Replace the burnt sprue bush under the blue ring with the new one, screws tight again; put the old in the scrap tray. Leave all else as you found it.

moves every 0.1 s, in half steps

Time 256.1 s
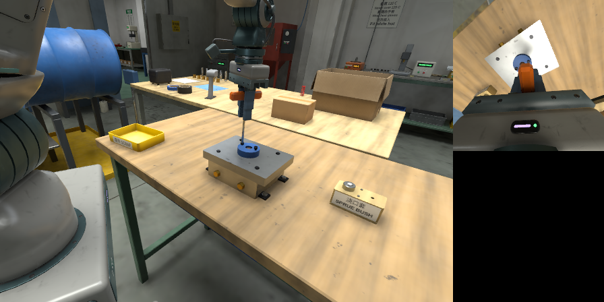C527 R511546386501600501458500591017e465449321

hold
R502496498
R502488498498508500500
R500486498498550500500
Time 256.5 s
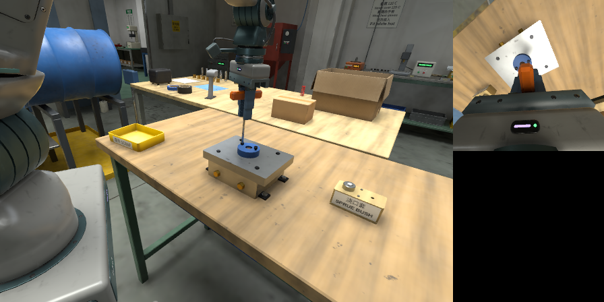C527 R511545386500600501458499591017e464449321

R500492500498594500500
R500500502500618500500
R500500500500624500500
R500500498500624498500
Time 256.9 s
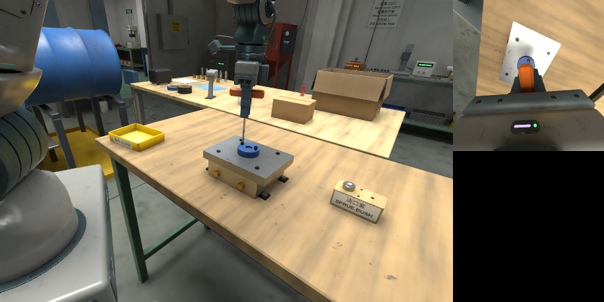C527 R511544386500600500523500597017e461448325

R500500500500624498500
R500500500500624500500
R500498500500624500500
R500498500500624500500
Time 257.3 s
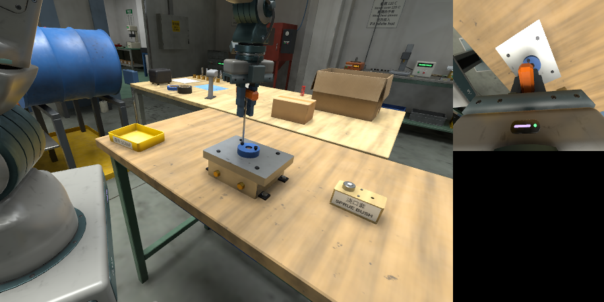C527 R511544386500600500594500534017e457447328

R500500500500624500500
R500500500500624500500
R500500500500624500500
R500500500500624500500
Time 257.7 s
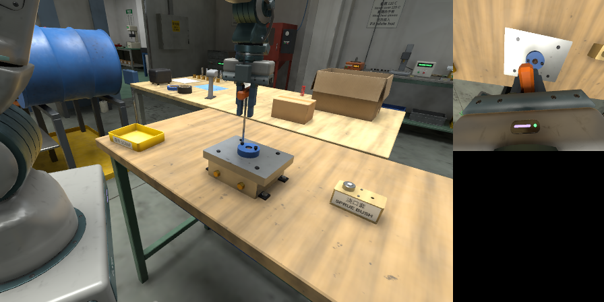C527 R511544386500600500591500458017e455446331

R500500498500624500500
R500500498500624500500
R500498500500624500500
R500498500500624500500
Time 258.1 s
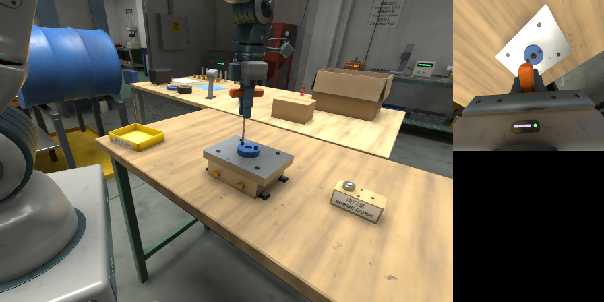C527 R511544386500600500514500401017e452446333

R500500500500624500500
R500500500500624500500
R500500500500624500500
R500500500500624500500
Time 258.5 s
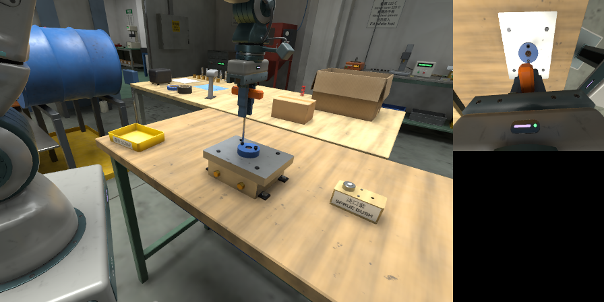C527 R511544386500600500432500426017e450446336

R500500498500624500500
R500500500500624500500
R500500500500616500500
R500498500500576500500
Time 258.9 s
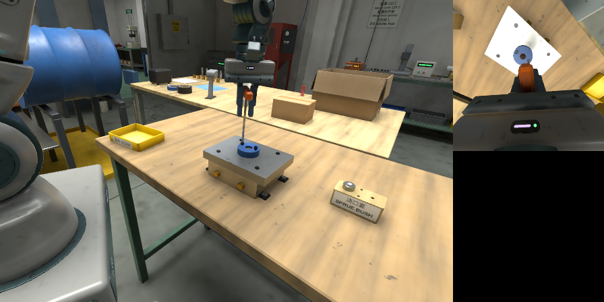C527 R511544386500600500400500504017e448446338

hold
R500500500500506500500
R500500500
hold
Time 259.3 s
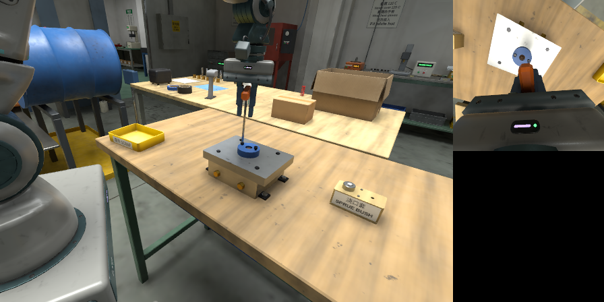C527 R511544386500600500402500518017e448446339

hold
R500502500
R500504500
R500510500
R500512500498492500500
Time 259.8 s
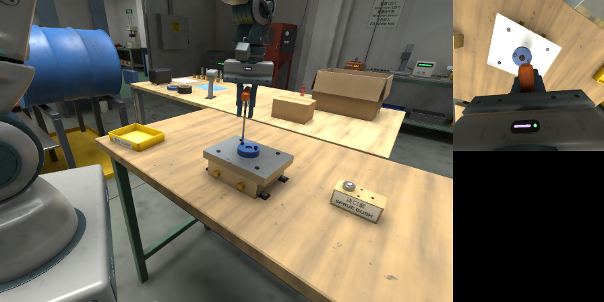C527 R511545386500600500402500518017e448447339

R500510500500450500500
R500504498500406500500
R500504498500382500500
R500504500498376500500
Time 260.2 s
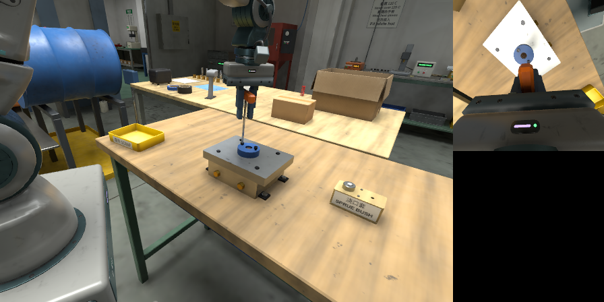C527 R511546387500600500403500475017e449447338

R500504500498374500500
R502504498500374500500
R502504498500374500500
R502504498498374500500e518500482
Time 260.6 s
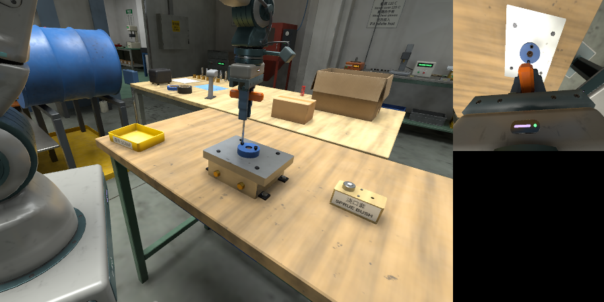C527 R511546387500600500459501409017e452447335

R502504500498374500500
R502504498500374500500
R502504498500374500500
R500504500498374500500
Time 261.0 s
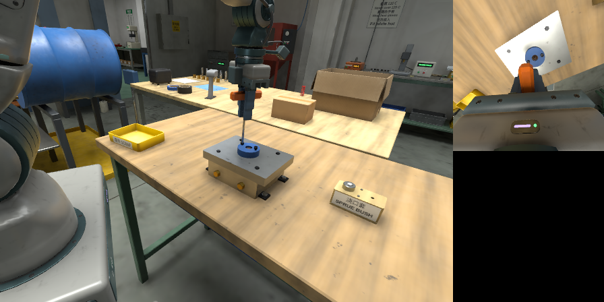C527 R511545386500600501545501410017e455447332

R502504500498374500500
R502504500498374500500
R500504498500374500500
R500504498500374500500
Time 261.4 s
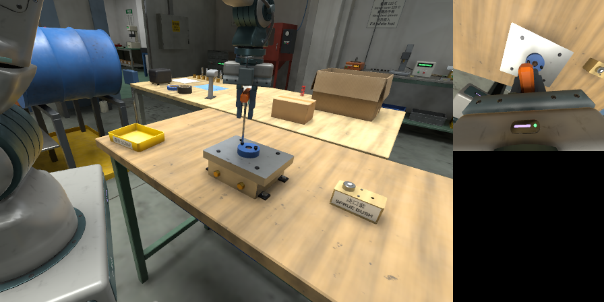C527 R511545387500600500599500489017e457447329

R500504498500374500500
R502504498498374500500
R502502498498374500500
R502502498500376500500
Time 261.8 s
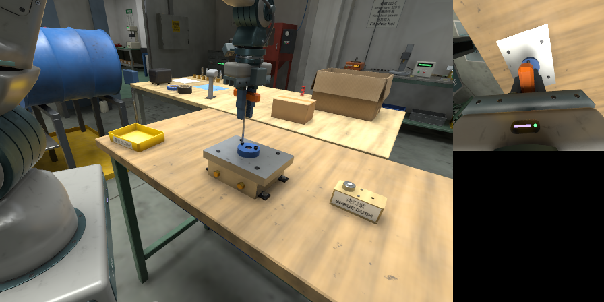C527 R511545387500600500571500570017e460448326

R502502498500376500500
R500502500500374500500
R500502500498374500500
R500502500500382500500
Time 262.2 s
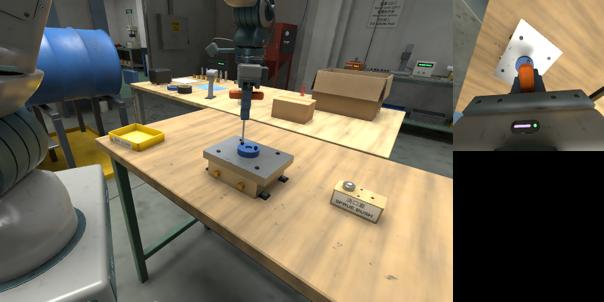C527 R511545387500600500490500600017e464449322

R502502498500424500500
R502504498500470500500
hold
hold
R500494500
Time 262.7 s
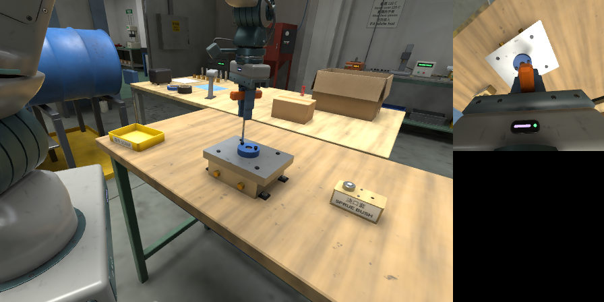C527 R511545387500600500458500591017e466450321

R500488500500508500500
R500488500500548500500
R500494500500594498500
R500498500500618498500
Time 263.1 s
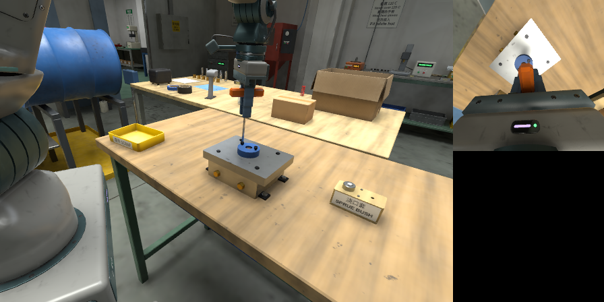C527 R511544386500600500479500598017e463449322

R500500500500624500500
R500500498500624500500
R500500500500624500500
R500498500500624500500
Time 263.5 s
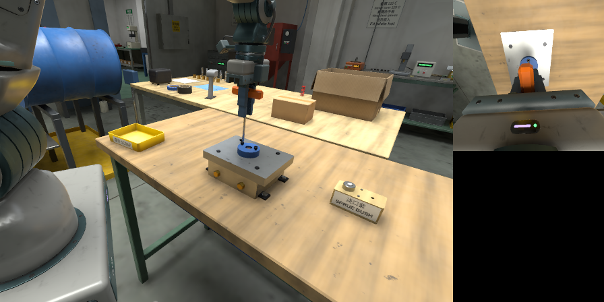C527 R511544386500600500562500578017e459447326

R500498500500624500500
R500500500500624500500
R500500500498624500500
R500500500500624500500
